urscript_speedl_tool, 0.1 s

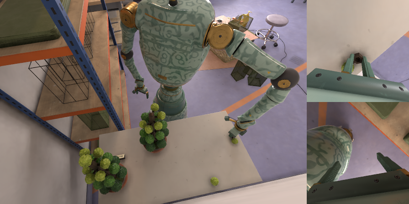R -169 1216 897, 1 100 0, -87 1 50, 110. L 476 996 390, 0 100 0, 78 0 63, 24. Base. Camera 1715, -4 83 55, 100 5 0

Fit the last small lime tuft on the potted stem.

speedl(in_tool([0.000, 0.000, 0.000, 0.00, 0.00, 0.00]), a=5) # right
rq_move(0) # right
speedl(in_tool([0.000, 0.000, 0.000, 0.00, 0.00, 0.00]), a=5) # left
rq_move(212) # left
set_base([0.000, 0.000, 0.00])
